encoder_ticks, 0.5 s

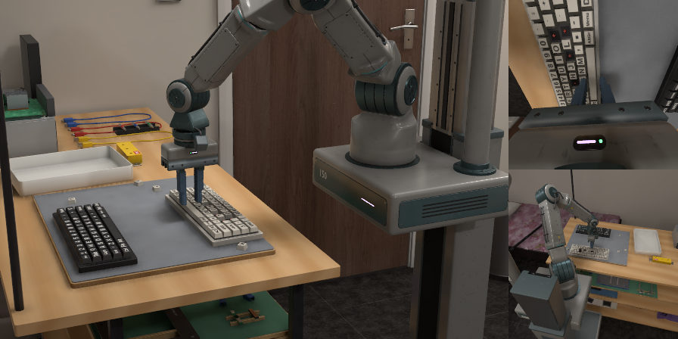R joints -34 46 -53 119 56 44 31, 491 -61 61, 0 -1 -100, 100 5 0, 24. Torso joints 525. Base. Camera 987 1480 646, -37 -88 -31, -92 39 0
1663,2576,1444,3407,2688,2546,2406,24,525,0,0,2048

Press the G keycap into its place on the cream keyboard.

1826,2621,1487,3190,2586,2641,2159,27,527,0,0,2048
